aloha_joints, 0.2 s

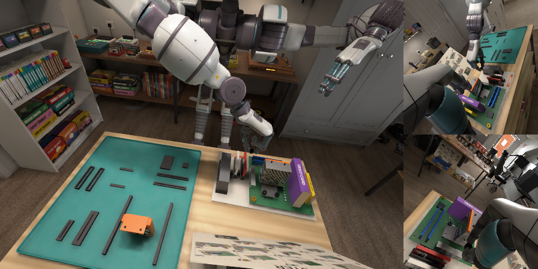R joints 140 17 -126 119 75 -19 30, 542 163 193, 9 2 -100, 15 99 3, 2, tips 23 42 153, 24 74 155, 8 55 82. L joints 121 119 -71 139 118 -74 -17, 331 429 385, 0 0 -100, -77 64 0, 119, tips 21 12 152, 34 -127 155, 9 -129 155. Torso joints 480. Base. Camera 1056 16 694, -74 -7 -67, -15 99 7
[2.104, 2.070, -1.240, 2.424, 2.065, -1.288, -0.295, 1.00, 0.021, 0.012, 0.152, 0.034, -0.127, 0.155, 0.009, -0.129, 0.155, 2.447, 0.297, -2.202, 2.070, 1.303, -0.326, 0.519, 0.02, 0.023, 0.042, 0.153, 0.024, 0.074, 0.155, 0.008, 0.055, 0.082, 0.480, 0.000, 0.000, 0.000]

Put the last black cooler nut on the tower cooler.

[2.105, 2.067, -1.237, 2.425, 2.065, -1.287, -0.291, 1.00, 0.022, 0.012, 0.153, 0.034, -0.128, 0.155, 0.009, -0.129, 0.155, 2.401, 0.278, -2.156, 2.018, 1.590, -0.318, 0.107, 0.00, 0.024, 0.047, 0.152, 0.025, 0.067, 0.153, 0.008, 0.055, 0.082, 0.479, 0.000, 0.000, 0.000]
